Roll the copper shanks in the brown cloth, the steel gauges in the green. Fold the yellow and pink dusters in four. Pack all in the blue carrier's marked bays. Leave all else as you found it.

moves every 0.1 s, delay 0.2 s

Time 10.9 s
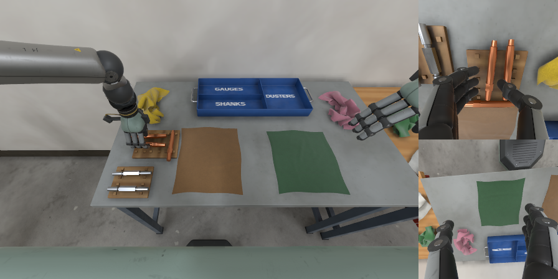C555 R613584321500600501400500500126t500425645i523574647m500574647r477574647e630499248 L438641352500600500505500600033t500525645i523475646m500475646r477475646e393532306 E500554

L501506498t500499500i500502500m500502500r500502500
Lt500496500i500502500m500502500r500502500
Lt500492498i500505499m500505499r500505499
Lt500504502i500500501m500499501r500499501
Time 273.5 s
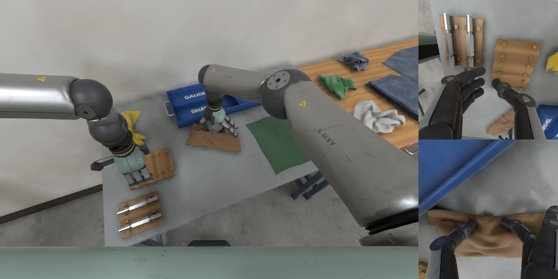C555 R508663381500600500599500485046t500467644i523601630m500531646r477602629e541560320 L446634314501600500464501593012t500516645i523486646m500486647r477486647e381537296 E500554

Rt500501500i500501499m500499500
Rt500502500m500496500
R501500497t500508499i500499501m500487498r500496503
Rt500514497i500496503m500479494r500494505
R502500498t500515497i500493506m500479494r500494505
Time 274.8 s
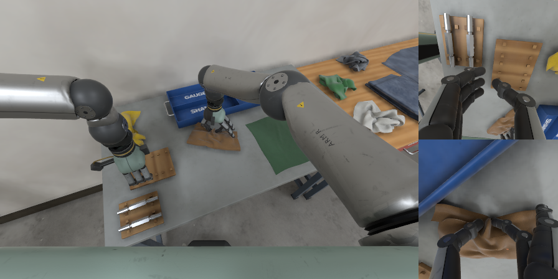C555 R508663382500600500599500485013t500483643i523589640m500514645r477591638e541561320 L446634314501600500464500593012t500516645i523486646m500486647r477486647e381537296 E500554

Rt500496501i500503498m500504501r500504497
R501501497t500493501i500508494m500508501r500508494
Rt500490501i500510492m500511501r500510492
R502500498t500490502i500506495m500510501 L501499499
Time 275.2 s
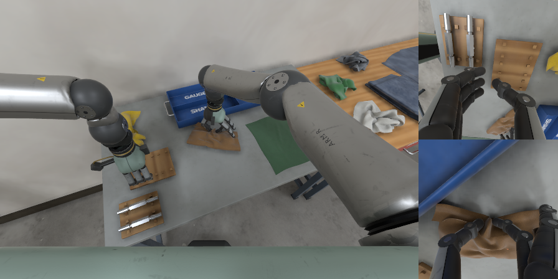C555 R508663382500600500599500485015t500482643i523594637m500516646r477593636e541560320 L446634314501600500464500593012t500516645i523486646m500486647r477486647e381537296 E500554

Rt500491502m500509501
Rt500492502i500504496m500507501
R501501497t500493501
R501501497t500499501m500500501
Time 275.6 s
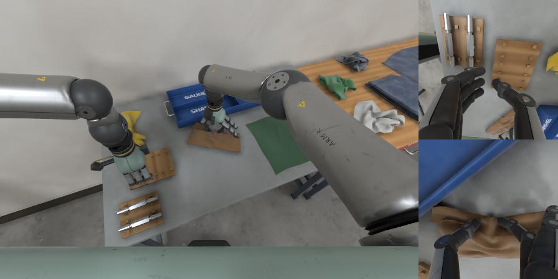C555 R508663382500600500599500485033t500474644i523600631m500526646r477602630e541560320 L446634314501600500464501593012t500516645i523486646m500486647r477486647e381537296 E500554

Rt500502499m500496499
R501500497t500509498i500501499m500487497r500496503
Rt500515496i500498501m500479493r500494505
R502500498t500515496i500495504m500480493r500494505
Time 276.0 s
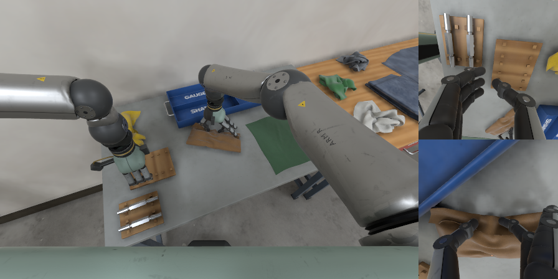C555 R508663382500600500599500485035t500473645i523599633m500525646r477602629e541560320 L446634314501600500464500593012t500516645i523486646m500486647r477486647e381537296 E500554

R502500498t500513496i500495504m500484494r500494505
Rt500508498i500496503m500494499r500493505
Rt500503501m500501503r500493505
R502500498t500500502i500498501m500503503r500493504
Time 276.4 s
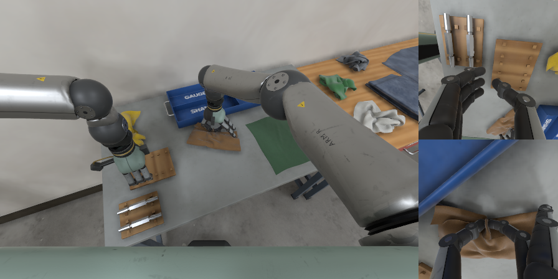C555 R508663381500600500599500485001t500487641i523592638m500506640r477595635e541560320 L446634314501600500464501593012t500516645i523486646m500486647r477486647e381537296 E500554

R502501498m500504503r500493504
Ri500502499r500493504
Rt500499502i500501499m500503502r500497502
Rr500501500
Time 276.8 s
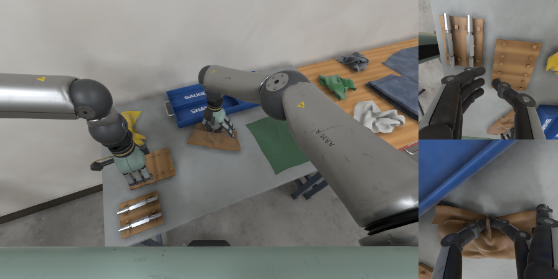C555 R508663382500600500599500485004t500488642i523589640m500510644r477588640e541561320 L446634314501600500464500593012t500516645i523486646m500486647r477486647e381537296 E500554

Rt500497502i500503498m500503501r500505497
Rt500494502i500509493m500505501r500511493
Rt500492502i500510492m500506502r500513491
R501501497t500491502i500508493m500506502r500511491
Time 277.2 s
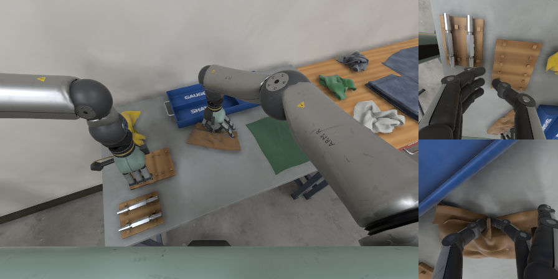C555 R508663382500600500599500485006t500488643i523592638m500512645r477590639e541560320 L446634314501600500464500593012t500516645i523486646m500486647r477486647e381537296 E500554

R501500497t500491502i500506495m500506501
Rt500492502m500505501
Rt500493502m500504501r500504496
Rt500498501m500500501r500503497
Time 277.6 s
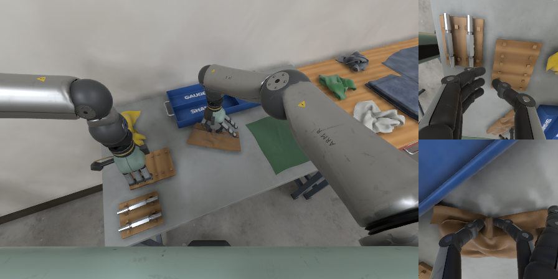C555 R508663382500600500599500485018t500482644i523602630m500517646r477600632e541560320 L446634314501600500464501593012t500516645i523486646m500486647r477486647e381537296 E500554

Rt500502500i500499501m500496499
Rt500509497i500496504m500487495r500500499
Rt500514495i500494505m500479491r500497502
Rt500514495i500493505m500481492r500495504
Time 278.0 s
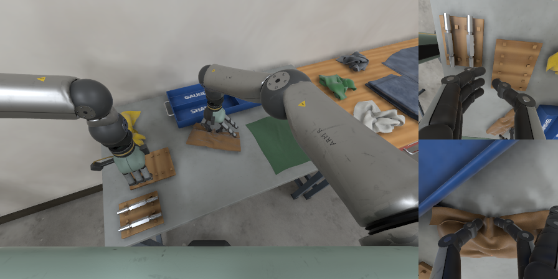C555 R508663382500600500599500485018t500481645i523603629m500516646r477599632e541560320 L446634314501600500464500593012t500516645i523486646m500486647r477486647e381537296 E500554

R502499498t500511496i500492506m500487495r500496503
R502499498i500495504r500497502
Ri500498502r500498501
R501500498r500499500
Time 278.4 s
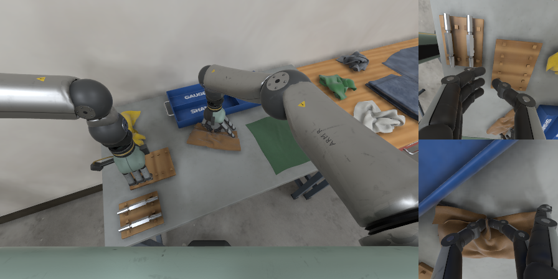C555 R508663381500600500599500485001t500488643i523590639m500507643r477591639e541560320 L446634314501600500464501593012t500516645i523486646m500486647r477486647e381537296 E500554

Rt500509497m500489496
R501501497t500508497i500499500m500490496
Ri500498501m500491496
Rt500509497i500497502m500488495
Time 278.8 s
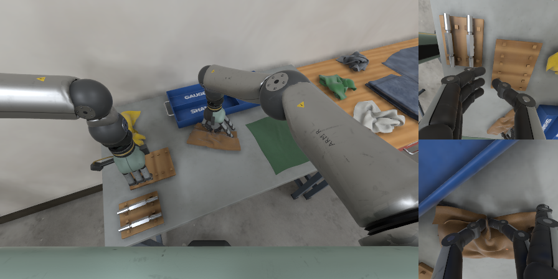C555 R508663382500600500599500485001t500488643i523589640m500507643r477585642e541560320 L446634314501600500464500593012t500516645i523486646m500486647r477486647e381537296 E500554

R502500498t500511496i500495503m500486494
Ri500496502
Ri500499501m500485493
Rt500512495i500499501
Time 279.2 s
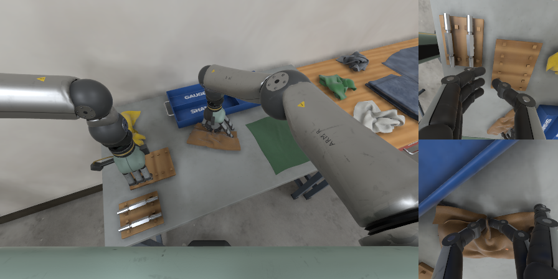C555 R508663382500600500599500485001t500488643i523585642m500507644r477585643e541560320 L446634314501600500464500593012t500516645i523486646m500486647r477486647e381537296 E500554

Ri500499500
Ri500502498
Ri500502498
Ri500498501
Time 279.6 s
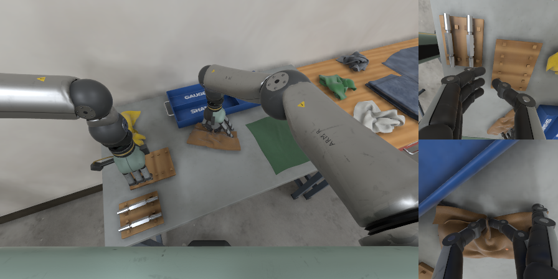C555 R508663382500600500599500485001t500489643i523583643m500507644r477585643e541560320 L446634314501600500464501593012t500516645i523486646m500486647r477486647e381537296 E500554

Ri500495502
hold
R501498498i500496502
R501492496i500497501
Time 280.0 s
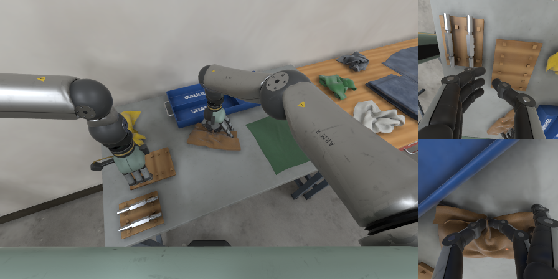C555 R508663382500600500599500485001t500489643i523581644m500507644r477585643e541560320 L446634314501600500464500593012t500516645i523486646m500486647r477486647e381537296 E500554

R501484493r500504497
R502479490501500498500m500484493
R501478489500500496500
R500480487499500494500
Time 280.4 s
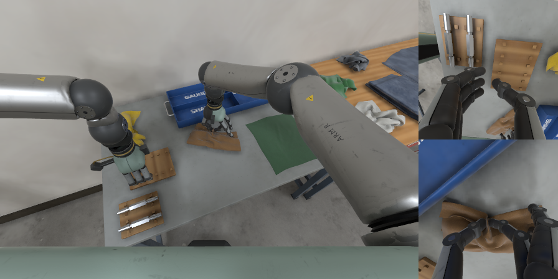C555 R508659380500600500599500485001t500489644i523578645m500507644r477584643e544557321 L446634314501600500464501593012t500516645i523486646m500486647r477486647e381537295 E500554

R499481486499500492500
R499482485499500494500m500484492
R499482484
R501483483
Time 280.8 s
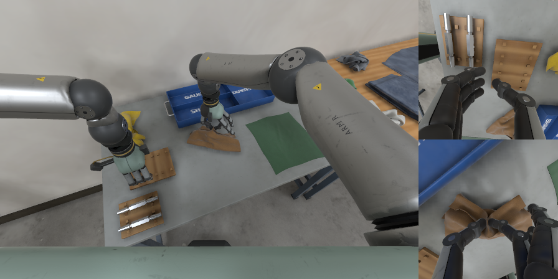C555 R507650375510600499598490485001t500488644i523577645m500507644r477584643e543550321 L446634314501600500464501593012t500516645i523486646m500486647r477486647e381537296 E500554

R501485482
R501488481
R499489480
R498492478e508490500
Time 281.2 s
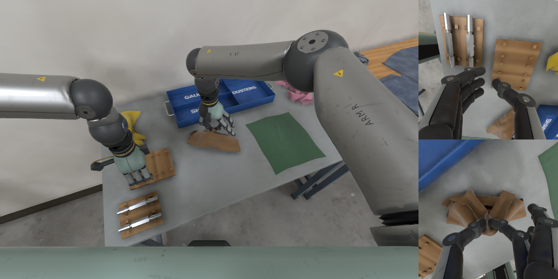C555 R507644368511599499598489485001t500488644i523577645m500507644r477584643e548543322 L446634314501600500464501593012t500516645i523486646m500486647r477486647e381537296 E500554

R499493478e506487499
R500495478e506490499
R500497478
R500500477
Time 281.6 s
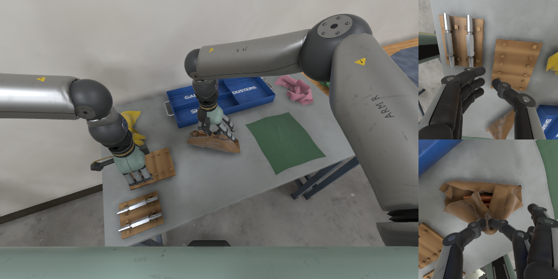C555 R506640359511599499598489485001t500488644i523577645m500507644r477584643e553538322 L446634314501600500464501593012t500516645i523486646m500486647r477486647e381537296 E500554

R500503478
R500505478
R499506478
R499507478
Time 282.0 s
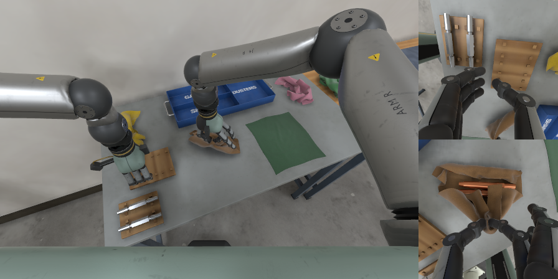C555 R505641350510599499598490485001t500488644i523577645m500507644r477584643e557536322 L446634314501600500464501593012t500516645i523486646m500486647r477486647e381537296 E500554

R499509479
R500510481
R500511481
R500513481
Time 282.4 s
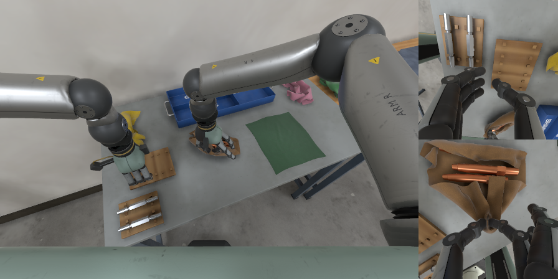C555 R504645341511599499598489485001t500488644i523577645m500507644r477584643e558538322 L446634314501600500464501593012t500516645i523486646m500486647r477486647e381537296 E500554

R500514482
R500515482
R500517482
R501516483
